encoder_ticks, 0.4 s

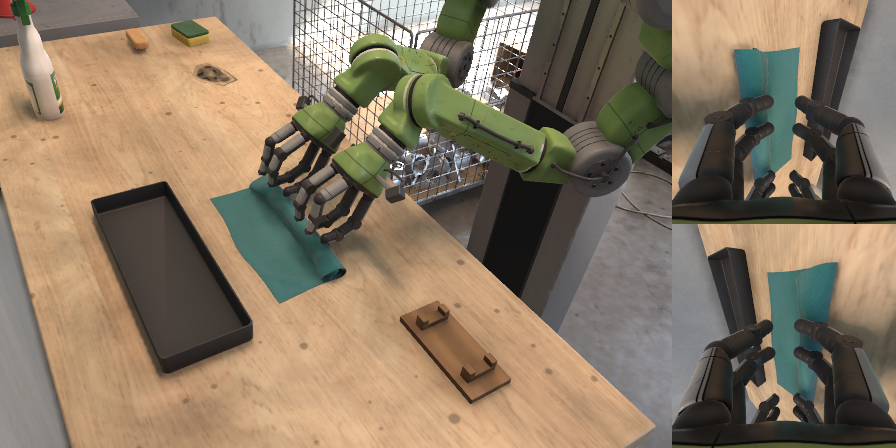R joints -26 -33 51 97 136 87 -1, 518 -73 63, 71 0 -71, -71 0 -71, 23, tips 18 -19 147, 18 19 147, -18 19 147, -18 -19 147. L joints -28 -31 50 96 134 87 1, 518 62 62, 71 0 -70, 70 0 71, 23, tips 18 19 146, 18 -19 147, -18 -19 147, -18 19 146. Torso joints 751. Base. Camera 874 681 661, -41 -65 -64, -87 50 6
1758,1675,2624,3148,3597,3039,2035,23,18,-19,147,18,19,147,-18,19,147,-18,-19,147,1733,1690,2615,3141,3576,3043,2055,23,18,19,146,18,-19,147,-18,-19,147,-18,19,146,751,0,0,2048

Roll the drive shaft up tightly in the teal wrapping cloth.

1774,1741,2546,3102,3620,2867,2118,23,18,-20,146,18,19,146,-18,19,147,-18,-19,147,1758,1756,2538,3094,3613,2873,2125,23,18,20,146,18,-19,147,-18,-19,147,-18,19,146,751,0,0,2048
